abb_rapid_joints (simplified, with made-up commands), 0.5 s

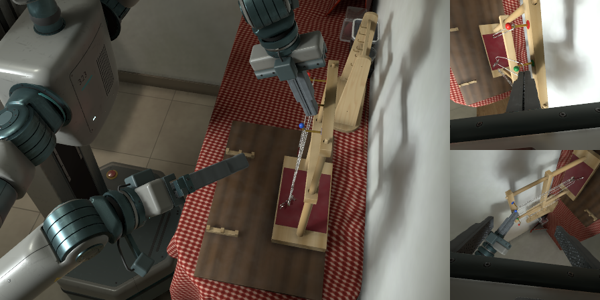R joints 106 88 -74 127 123 -45 -68, 501 -292 458, 58 75 -33, -61 12 -78, 128. L joints 138 1 -114 80 -63 73 -19, 646 -78 426, 43 1 -91, 90 2 43, 0. Torso joints 599. Base. Camera 616 -713 1113, -13 58 -80, 97 22 0
T_ROB_R: MoveAbsJ [105.7,88.3,-73.6,127.1,122.7,-45.0,-67.7], v10, fine, tool0;
T_ROB_R: g_MoveTo 127.9;
T_ROB_L: MoveAbsJ [137.6,1.0,-114.1,80.1,-63.0,73.1,-18.6], v10, fine, tool0;
T_ROB_L: g_MoveTo 0.5;
Set_torso [598.8];
Set_base [0.0,0.0,0.0];

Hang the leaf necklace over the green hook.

T_ROB_L: MoveAbsJ [136.5,1.2,-114.9,83.0,-64.6,70.8,-16.1], v50, fine, tool0;
T_ROB_L: g_MoveTo 2.8;
Set_base [-0.1,-0.1,0.0];
